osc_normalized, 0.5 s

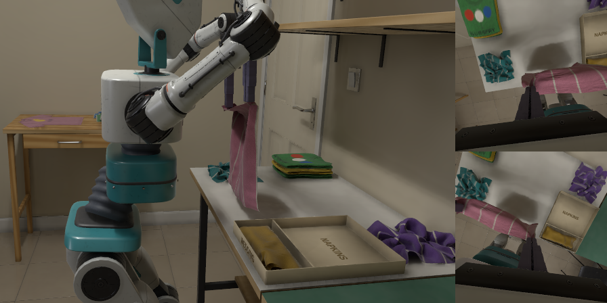R 334 -77 363, 4 0 -100, 25 -97 1, 2. L 335 165 312, 3 0 -100, -1 -100 0, 2. Base. Camera -30 -1318 513, 23 94 -23, 97 -23 5

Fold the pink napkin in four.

[0.000, 0.000, 0.000, 0.000, 0.000, 0.000, 1.00, 0.000, 0.000, 0.000, 0.000, 0.000, 0.000, 1.00, 0.000, 0.000, 0.000]
